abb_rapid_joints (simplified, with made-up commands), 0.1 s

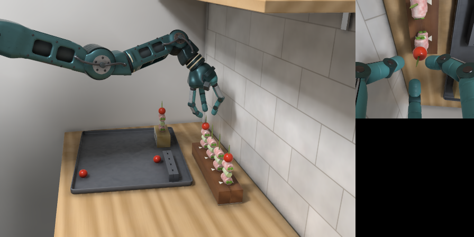R joints -17 62 44 -34 -72 -121, 729 141 180, 18 5 -98, -78 62 -11, 34, tips 0 -25 153, 22 13 153, -22 13 153. Torso joints 722. Base. Camera 355 -980 587, 22 91 -35, 97 -24 1
MoveAbsJ [-17.3,61.5,43.6,-33.8,-72.2,-120.5], v10, fine, tool0;
g_MoveTo 34.4;
Set_thumb [0.0,-25.4,152.5];
Set_index [22.3,12.9,152.8];
Set_middle [-22.0,12.7,153.1];
Set_torso [722.2];
Set_base [0.0,0.0,0.0];

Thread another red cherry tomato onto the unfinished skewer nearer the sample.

MoveAbsJ [-17.4,61.3,44.7,-33.9,-73.1,-120.8], v50, fine, tool0;
g_MoveTo 34.9;
Set_thumb [0.0,-25.9,152.5];
Set_index [22.5,12.7,152.7];
Set_middle [-22.1,12.8,153.0];
